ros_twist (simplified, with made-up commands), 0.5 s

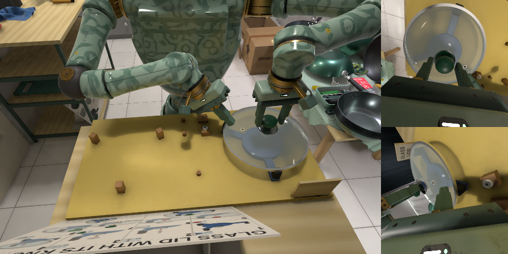R 410 149 87, 22 68 -70, -20 -67 -71, 0. L 439 250 123, 0 0 -100, 19 -98 0, 53. Base. Camera 885 71 573, -67 -5 -74, -6 100 -2

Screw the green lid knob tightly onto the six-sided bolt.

right_twist: {linear: {x: 0.000, y: 0.000, z: 0.000}, angular: {x: 0.00, y: 0.00, z: 0.00}}
right_gripper: {position: 0.000}
left_twist: {linear: {x: 0.000, y: -0.001, z: -0.001}, angular: {x: 0.00, y: -0.01, z: 1.33}}
left_gripper: {position: 0.013}
cmd_vel: {linear: {x: 0.000, y: 0.000}, angular: {z: 0.000}}
